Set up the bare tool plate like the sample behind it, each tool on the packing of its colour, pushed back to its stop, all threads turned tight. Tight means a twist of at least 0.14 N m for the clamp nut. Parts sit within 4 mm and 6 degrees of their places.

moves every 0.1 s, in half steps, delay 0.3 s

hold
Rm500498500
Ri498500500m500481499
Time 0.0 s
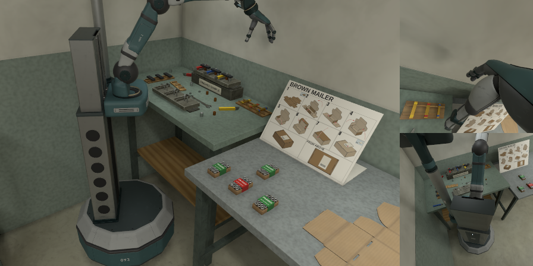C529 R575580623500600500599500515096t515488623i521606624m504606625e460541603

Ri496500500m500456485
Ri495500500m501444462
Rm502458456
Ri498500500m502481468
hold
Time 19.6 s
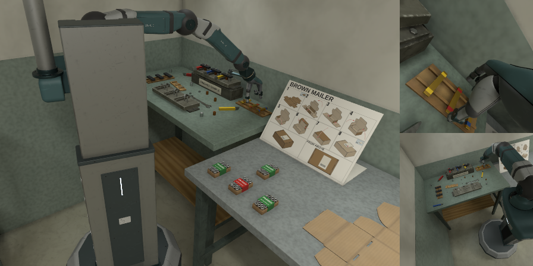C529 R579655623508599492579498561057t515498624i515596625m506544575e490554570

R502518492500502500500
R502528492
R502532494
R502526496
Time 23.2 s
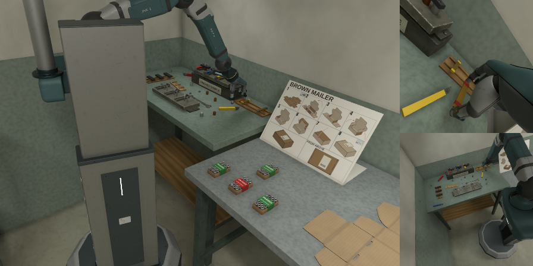C529 R555651610507600494581498559044t515507625i516587625m506545563e486529568

R408478458502502504500
R418480463
R428484469
R441488474
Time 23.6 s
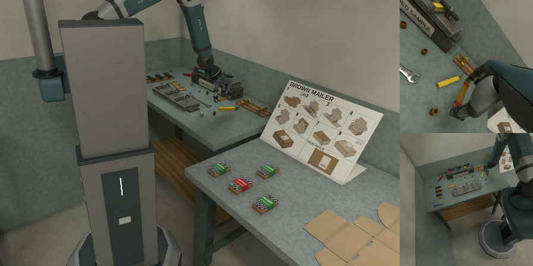C529 R534646601507600495581498559044t515507625i516587625m506545563e480515566

R457490481500500502500
R471494488
R482496493
hold
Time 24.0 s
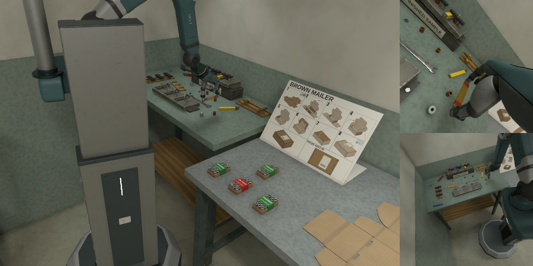C529 R520643594505600496581498558044t515507625i516587625m506545563e475506564

hold
hold
B500500504
B500500513
B500500520
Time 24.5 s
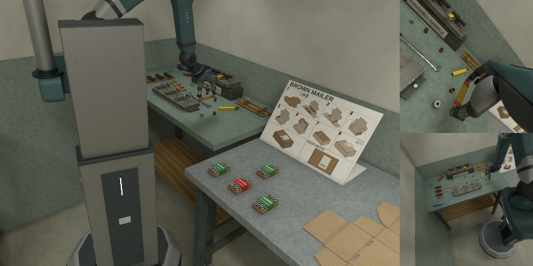C529 R516642593505600496581498558044t515507625i516587625m506545563e474505564

B500500516
B503500506
B511500500
B523500499
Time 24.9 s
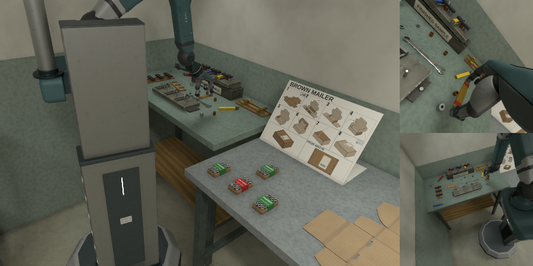C529 R513642597505600496579499562044t515507625i516587625m506545563e472505566

B535500500
B545500501
B553500501
B559500501
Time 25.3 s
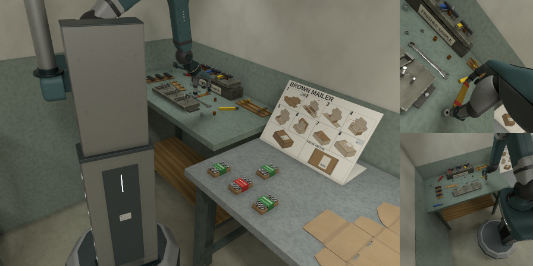C529 R511642603505600496579499562044t515507625i516587625m506545563e470505570

B564500501
B567500501
B568500501
B566500501
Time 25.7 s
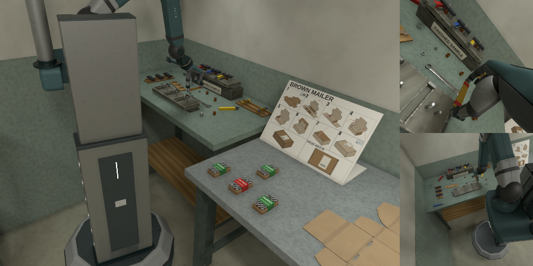C529 R500642624505600496579499562044t515507625i516587625m506545563e461505590

B562500501
B556500501
B548500501
B540500501
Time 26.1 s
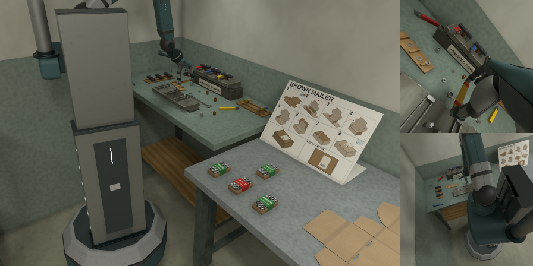C529 R488642651505600496578499562044t515507625i516587625m506545563e448505616

B530500501
Rt502510500i500491500 B518500500
B507500499
B501500493
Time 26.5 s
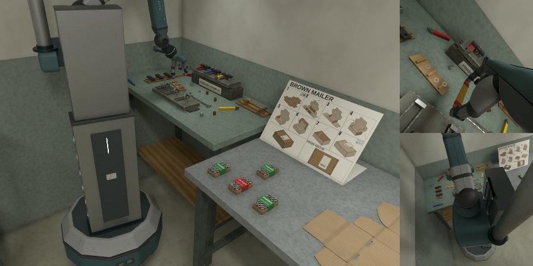C529 R479642669505600496578499562044t515507625i516587625m506545563e439505636

B499500486
B499500486
hold
hold
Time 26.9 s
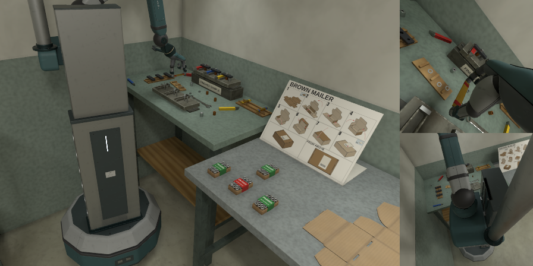C529 R479642670505600496579499562044t517507625i515587625m506545563e437505640

hold
R500488500
R496480500t499510500
R476480493
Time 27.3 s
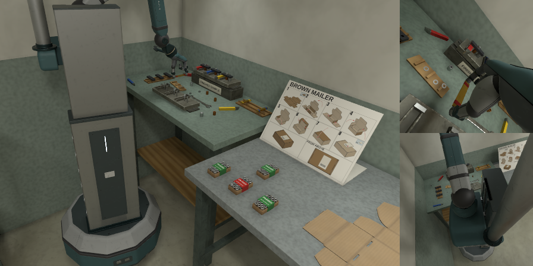C529 R480642668505600496580499560044t517507625i515587625m506545563e438505638

R453490487502500502500
R433506482
R421524479502498502500
R423530479502498502500
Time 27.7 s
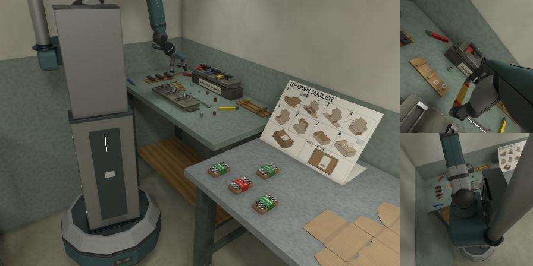C529 R477639667505600496580499560044t516507625i515587625m506545563e436502637

R429528482502498502500
R441522484502498502500
R453518487
R468512492502498502500
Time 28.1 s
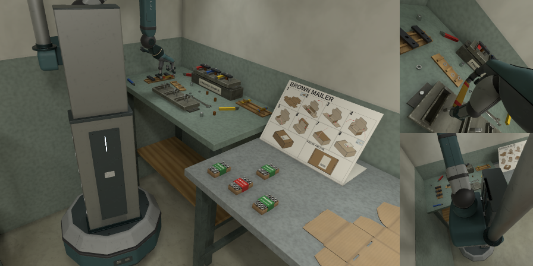C529 R461643663503600498579499561044t516507625i515587625m506545563e435502640

R478508495
R488504497500500502500
hold
hold
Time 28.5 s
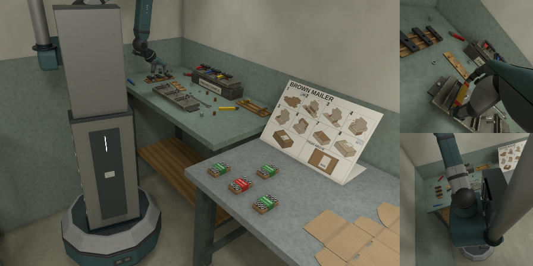C529 R452647660502600500578499562044t516507625i515587625m506545563e436506644

hold
R502506502500498498500
R504514502498496498500
R502524502
R500530500
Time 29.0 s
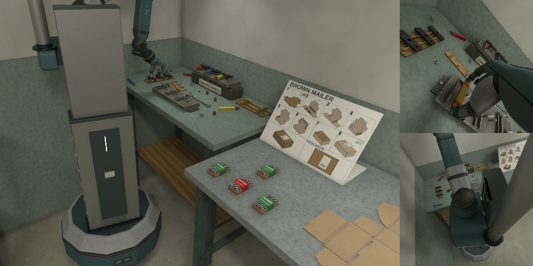C529 R451647660501600500578499562044t516507625i515587625m506545563e436507644

R500528500
R500522500
R500516500
R500512500
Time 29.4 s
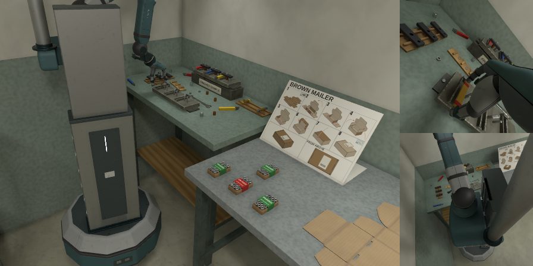C529 R452653661502600499577499563044t516507625i515587625m506545563e439512646

R500508500
R500506500
R500506500
R500506500
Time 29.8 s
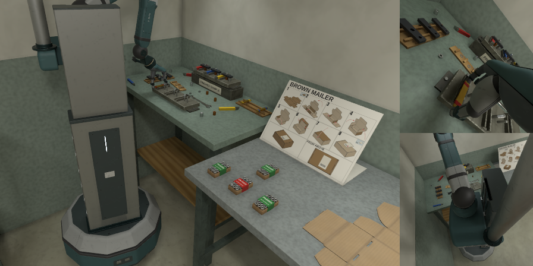C529 R452656661502600499577499563044t516507625i515587625m506545563e441516648

hold
Rt500509499i501491499
hold
hold
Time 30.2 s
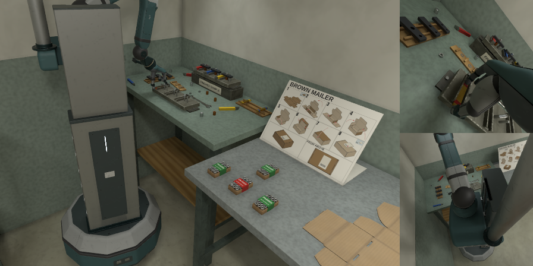C529 R452657661502600499577499563039t516510625i515583625m506545563e441517648

R498502498t500506500i500493500
Rt500502500i500498500
R496502498t500499500i500501500
R496500498t500496500i500503500
R496498498502500498500t500494500i500505500
R498496498504500494500t500489500i500511500m500499505
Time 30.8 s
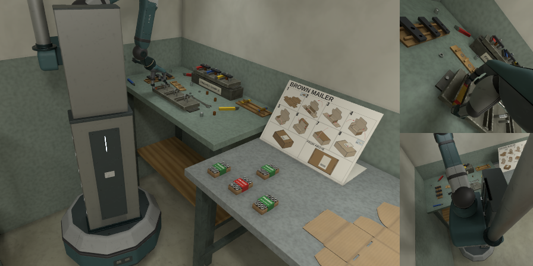C529 R452657661502600499577499563038t515511624i515584625m506545563e441517648

R500494498509502491500m500499506
R500492498511502487500i500505500m500500506
R500492500511500485500m500500506
R500494502511500487500m500500506
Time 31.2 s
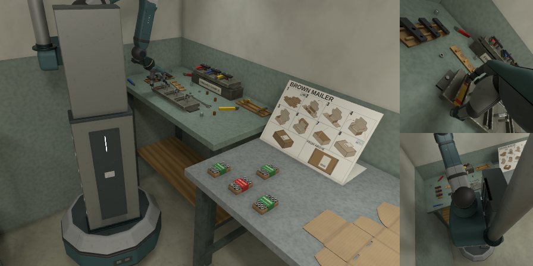C529 R451657660504600500577496563047t515505624i515590625m506544563e441518648

R502494502511500489500
R506494504509500489500
R508494506509500491500
R509498509506500492500
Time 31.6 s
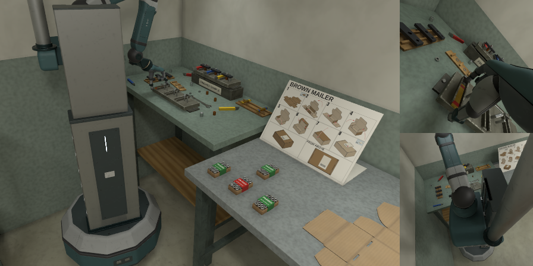C529 R452655661514599508577484562055t515499624i515595625m506544572e443522649

R511500509504500494500
R513500511
R511498509
R508498506
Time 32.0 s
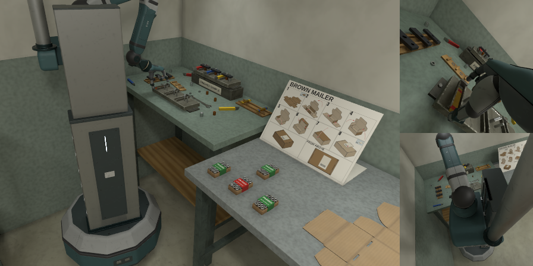C529 R453654662521597514575475561055t515499624i515595625m506544574e444525650

R504500502
hold
hold
hold
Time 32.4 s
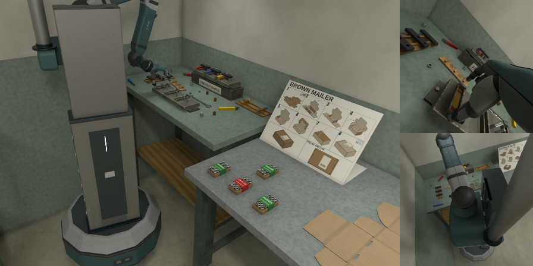C529 R456654664522596515575474560056t515499624i515595625m506544574e444525650

R496490498t500499500i500501500
R494480496
R502466492498502500500
R519458491496502500500
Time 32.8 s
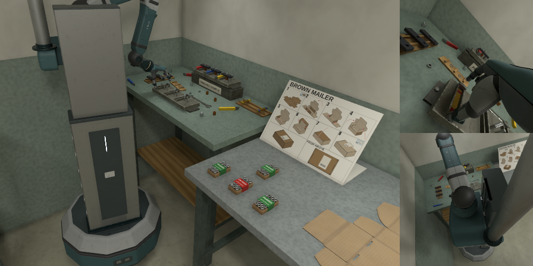C529 R456654664522596515575474560056t515499624i515595625m506544574e444525650

R547464487492506501500
R573476483488508501500
R587486479486508501500
R590488478486508501500
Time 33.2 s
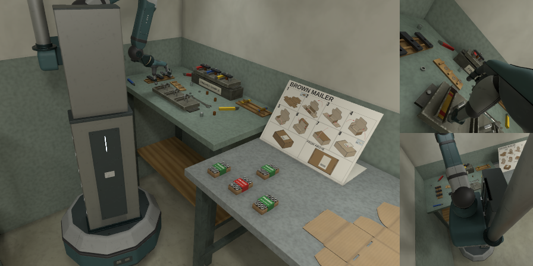C529 R458646662522597512576475560057t515498624i515596625m506544574e442518647

R582490477488506499500
R571492480490504499500
R559494484492504501500
R547494487494502502500
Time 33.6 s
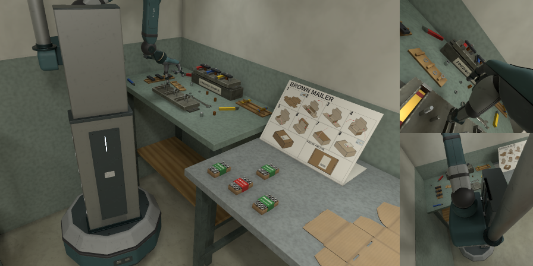C529 R476643658522598502580481558057t515498624i515596625m506544574e443509637

R533496490496502500500
R520496493498500500500
R508498497498500500500
hold
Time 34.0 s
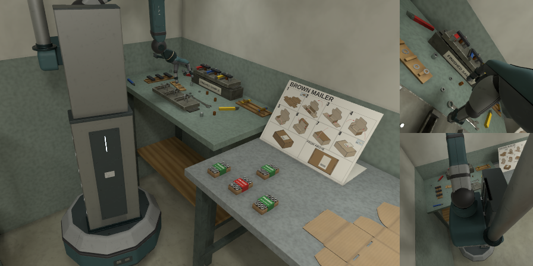C529 R488642655521598496581485557057t515498624i515596625m506544574e444507632

R502500498
hold
R500500500
hold
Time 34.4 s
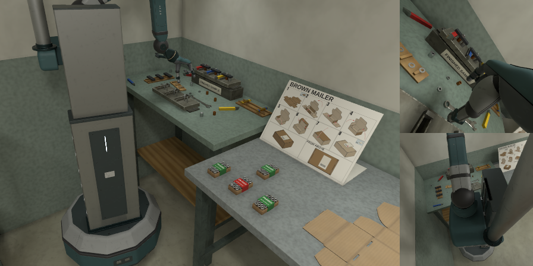C529 R490642654521598495581486557057t515498624i515596625m506544574e444507631

B500500505
B500500518
B500500534
B500500540
R498500500 B500500533
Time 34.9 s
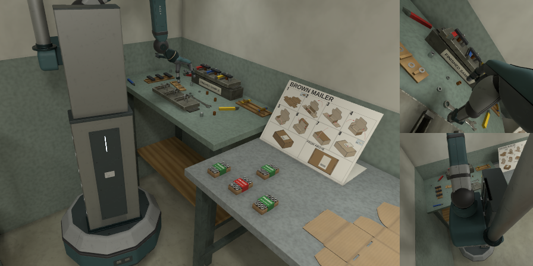C529 R489642654521598495581485557057t515498624i515596625m506544574e444507631

B499500516
R502500500 B493500503
B481500498
B467500499
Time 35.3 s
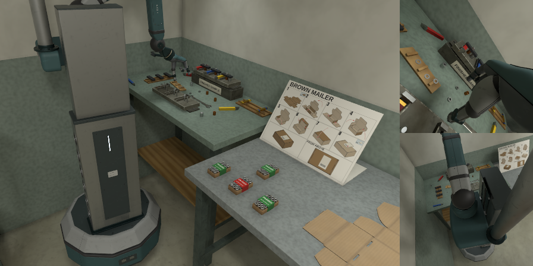C529 R482642664521598497575485565057t515498624i515596625m506544574e440507637

B454500499
B445500499
B440500500
B438500500
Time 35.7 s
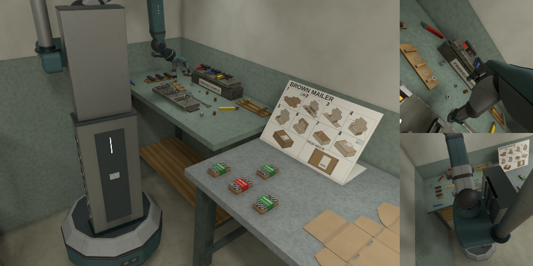C529 R485642659522598497574485565057t515498624i515596625m506544574e443507631

R498500500 B438500500
B442500500
B451500500
B461500500
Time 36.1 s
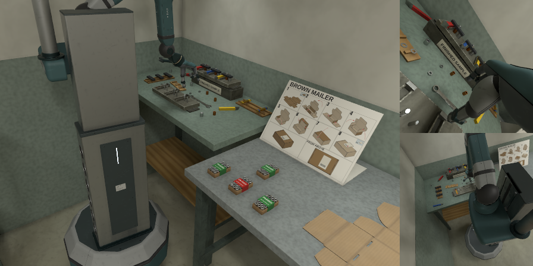C529 R498642637521598497574485565057t515498624i515596625m506544574e456507609

B474500500
B487500499
B498500492
B501500477
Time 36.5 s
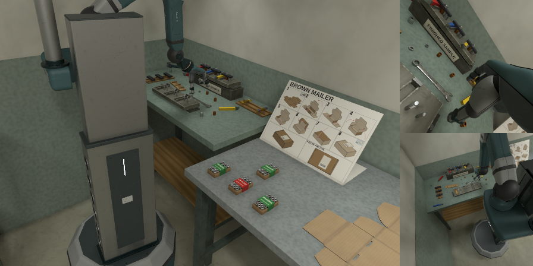C529 R509642618521598498574485565057t515498624i515596625m506544574e466507591

R500500500 B501500462
B500500459
B500500470
B500500487
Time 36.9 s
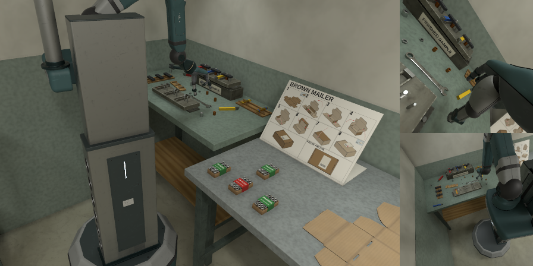C529 R512642613521598497576485563057t515498624i515596625m506544574e469507586

hold
hold
hold
hold
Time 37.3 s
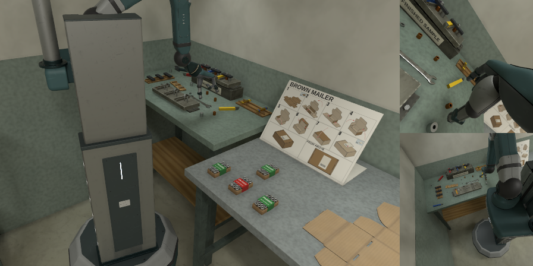C529 R519642604521598495582485556057t515498624i515596625m506544574e473507581

R502488500
R508478501
R532482504498500500500
R560496508496500502500
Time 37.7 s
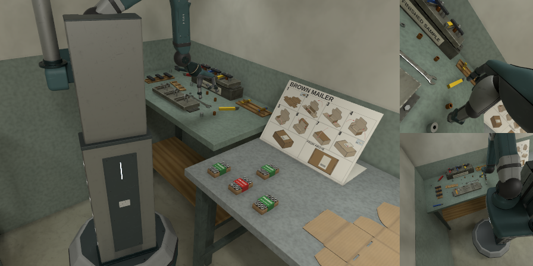C529 R519642604521598495581485556057t515498624i515596625m506544574e473507581

R586510509494500502500
R600520510492500501500
R604524511492500501500
R604524511494500502500
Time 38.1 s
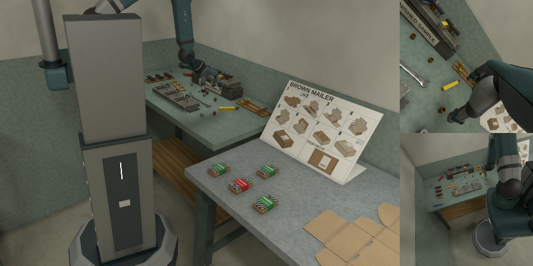C529 R525639605521598493581487556057t515498624i515596625m506544574e473506580

R603524513494498502500
R606524511494498502500
R606524511494498500500
R604524511494498500500
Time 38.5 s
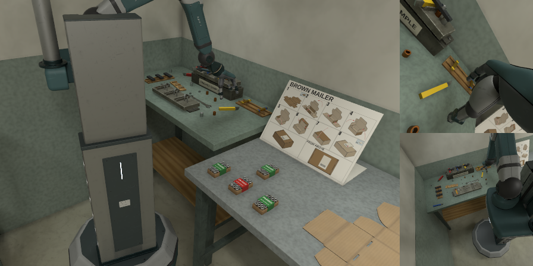C529 R547644607519597488582491557057t515498624i515596625m506544574e479515580

R594522510494496500500
R586520509494496500500
R572516509496498500500
R556512508498498500500
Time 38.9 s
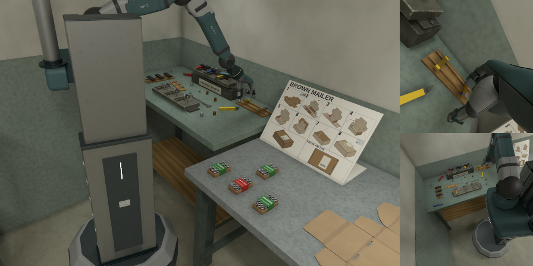C529 R569649609518597483581495559057t515498624i515596625m506544574e486530579

R538508504498498500500
R524506504
R512504501
R504502500
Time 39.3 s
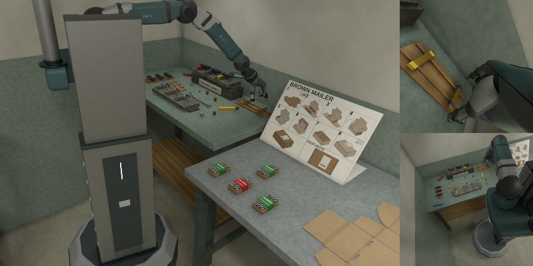C529 R585653611517597480580499560057t515498624i515596625m506544574e490546579

hold
hold
R498508498t500501500i500499500
R498520494
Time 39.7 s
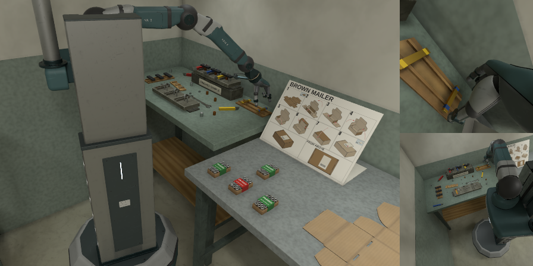C529 R588654611517596480580499561057t515498624i515596625m506544574e490551579

R500530494500500498500
R500532496
R500528498
R500520498
R500510500
